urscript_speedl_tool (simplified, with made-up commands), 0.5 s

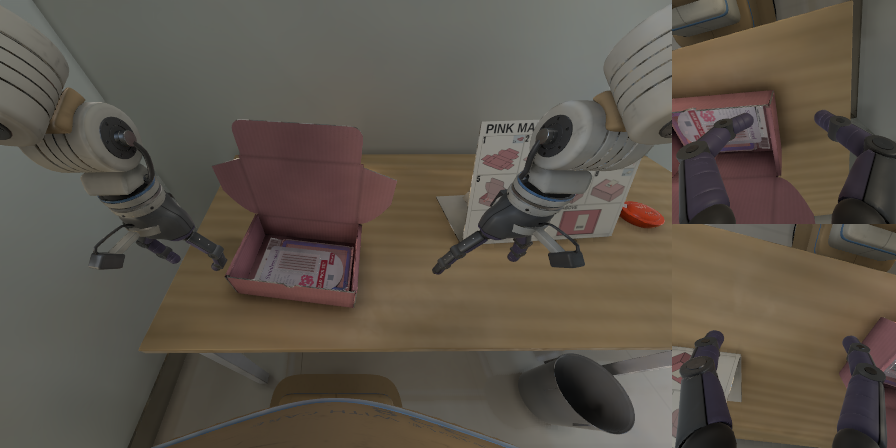R 252 353 216, 0 100 0, -98 0 -18, 126, tips 0 -74 146, 0 73 147. L -250 354 215, 0 100 0, -98 0 18, 63, tips 0 40 140, 0 -40 141. Base. Head 0 49. Camera 503, 0 76 65, 100 0 0

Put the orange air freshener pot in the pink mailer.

right: speedl(in_tool([0.000, 0.001, 0.000, 0.00, 0.00, 0.00]), a=5)
right: rq_move(0)
right: set_thumb([0.000, 0.000, 0.000])
right: set_index([0.000, 0.000, 0.000])
left: speedl(in_tool([0.000, 0.000, 0.000, 0.00, 0.00, 0.00]), a=5)
left: rq_move(127)
left: set_thumb([0.000, 0.000, 0.000])
left: set_index([0.000, 0.000, 0.000])
set_base([0.000, -0.134, 0.029])
set_head([0.00, 0.00])
